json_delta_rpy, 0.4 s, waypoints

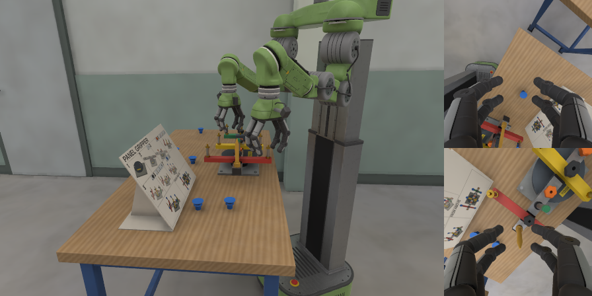R 460 24 261, 0 1 -100, -98 -22 0, 46, tips 18 -32 147, 18 31 147, -18 30 146, -18 -31 147. L 490 401 295, 0 -1 -100, 100 7 0, 51, tips 18 33 147, 18 -33 147, -18 -34 146, -18 34 147. Base. Camera 875 1092 572, -31 -89 -33, -94 34 -2

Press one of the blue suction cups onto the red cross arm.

{"right": {"position": {"x": 46.2, "y": -137.2, "z": -44.7}, "rotation": {"roll": -0.5, "pitch": 0.1, "yaw": -14.7}, "grip": 0.41, "thumb": {"thumb_x": 0.0, "thumb_y": -2.1, "thumb_z": -0.1}, "index": {"index_x": 0.0, "index_y": 3.8, "index_z": 0.1}, "middle": {"middle_x": 0.0, "middle_y": 3.5, "middle_z": 0.0}, "ring": {"ring_x": 0.0, "ring_y": -3.5, "ring_z": 0.0}}, "left": {"position": {"x": -0.1, "y": -0.9, "z": 0.3}, "grip": 0.41, "thumb": {"thumb_x": 0.0, "thumb_y": 0.2, "thumb_z": 0.0}, "index": {"index_x": 0.0, "index_y": -0.3, "index_z": 0.0}, "middle": {"middle_x": 0.0, "middle_y": 0.1, "middle_z": 0.7}, "ring": {"ring_x": 0.0, "ring_y": -0.2, "ring_z": 0.1}}, "base": {"forward": 0.0, "left": -0.1, "turn_left": 0.0}}
